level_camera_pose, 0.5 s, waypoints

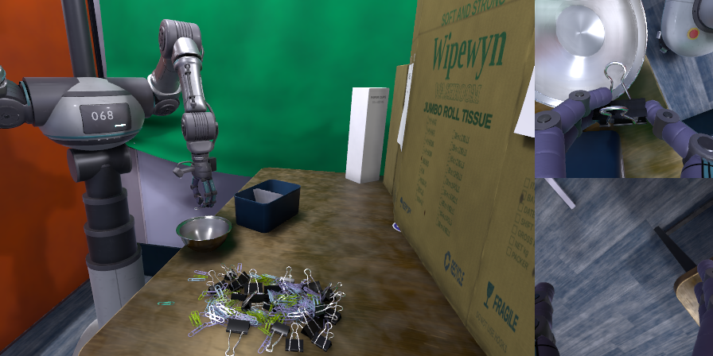R -452 133 386, 0 100 0, 73 0 68, 83, tips 0 -50 96, 8 49 97, -8 49 97. L -147 273 693, 0 100 0, -71 0 71, 22, tips 0 17 96, 8 -13 96, -8 -19 97. Camera 361, 0 30 95, 100 -1 0
R387533346500600500573500568083t500500500i500500500m500500500 L463568423500600500429500571022t500500500i500500500m500500500

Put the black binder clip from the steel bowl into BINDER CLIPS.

L461566434500600500432500574007t500491497i500503499m500511496
